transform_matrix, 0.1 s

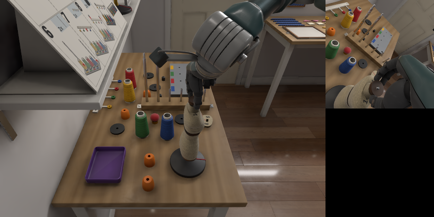R 465 -298 269, -5 -3 -100, 22 -98 2, 27, tips 15 25 124, 23 68 125, 6 66 125, -10 41 58, -21 41 53. Base. Camera 475 139 591, 13 -76 -63, -99 -16 -1
matrix: 0.974 0.221 -0.052 0.465 0.220 -0.975 -0.031 -0.298 -0.057 0.018 -0.998 0.269; gripper: 0.027; thumb: 0.015 0.025 0.124; index: 0.023 0.068 0.125; middle: 0.006 0.066 0.125; ring: -0.010 0.041 0.058; little: -0.021 0.041 0.053
base: 0.000 0.000 0.000

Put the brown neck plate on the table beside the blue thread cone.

matrix: 0.974 0.221 -0.052 0.465 0.220 -0.975 -0.031 -0.299 -0.057 0.019 -0.998 0.277; gripper: 0.012; thumb: 0.016 0.032 0.123; index: 0.023 0.066 0.125; middle: 0.006 0.064 0.125; ring: -0.010 0.042 0.058; little: -0.021 0.041 0.054
